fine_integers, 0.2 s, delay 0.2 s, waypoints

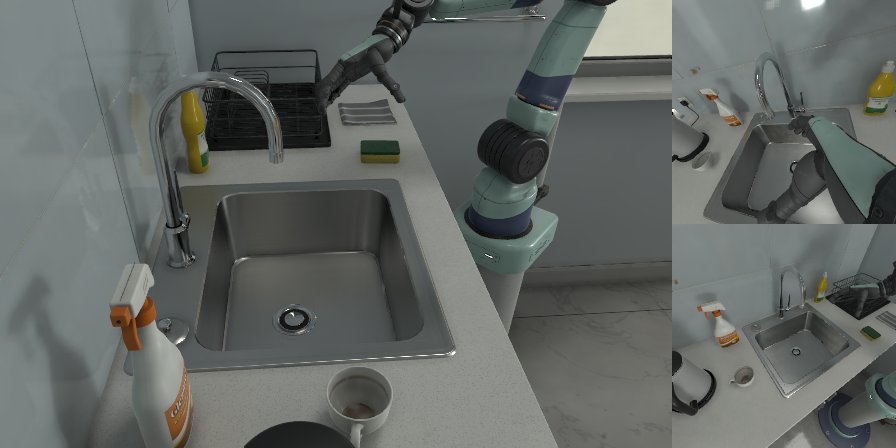R 400 -145 1175, 54 56 -63, 65 -75 -10, 96, tips 15 -22 117, 21 116 118, 4 117 118, -13 119 114, -28 116 93. Camera 1134 420 1566, -62 -53 -58, -65 76 0
39986,-14455,117548,-23948,-8285,-10725,9600,1506,-2173,11738,2089,11616,11751,389,11745,11783,-1257,11918,11406,-2844,11600,9338

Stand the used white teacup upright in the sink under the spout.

48454,-6241,112263,-23094,-8906,-9603,9600,1507,-2477,11589,2089,11844,11674,389,11915,11799,-1264,11907,11374,-2775,11607,9333
